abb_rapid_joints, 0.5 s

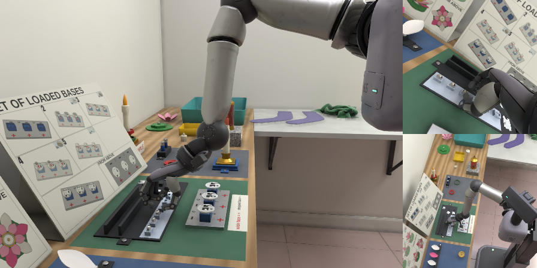R joints 111 14 16 109 2 38 -6, 499 -77 22, 9 27 -96, 99 -10 6, 8, tips 15 25 91, 15 54 91, 5 36 62, -8 33 55. Torso joints 812. Base. Camera 304 532 353, 16 -96 -25, -99 -16 -1
MoveAbsJ [110.6,14.3,16.0,109.5,1.5,38.1,-5.9], vmax, fine, tool0;
g_MoveTo 7.7;
Set_thumb [14.6,24.8,90.8];
Set_index [14.6,54.0,91.3];
Set_middle [5.1,36.3,62.0];
Set_ring [-8.3,33.5,55.4];
Set_torso [811.9];
Set_base [0.0,0.0,0.0];

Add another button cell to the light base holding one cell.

MoveAbsJ [108.1,14.0,16.4,107.2,0.7,38.3,-5.6], vmax, fine, tool0;
g_MoveTo 7.6;
Set_thumb [14.6,24.5,91.0];
Set_index [14.4,53.7,91.1];
Set_middle [5.1,36.4,62.3];
Set_ring [-8.3,33.5,55.5];
Set_base [0.1,0.0,0.0];
